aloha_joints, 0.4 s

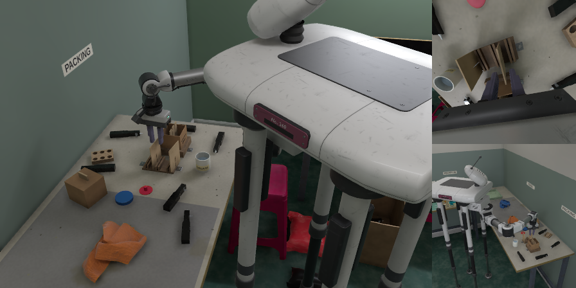R joints 43 96 -89 115 -84 88 -53, 672 112 101, 0 0 -100, 83 56 0, 24. Torso joints 614. Base. Camera -415 649 915, 66 -49 -57, -60 -80 -2
[0.751, 1.675, -1.556, 2.003, -1.471, 1.543, -0.917, 0.22, 0.614, 0.000, 0.000, 0.000]

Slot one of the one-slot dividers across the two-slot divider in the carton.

[0.751, 1.675, -1.556, 2.003, -1.471, 1.543, -0.917, 0.00, 0.614, 0.000, 0.000, 0.000]
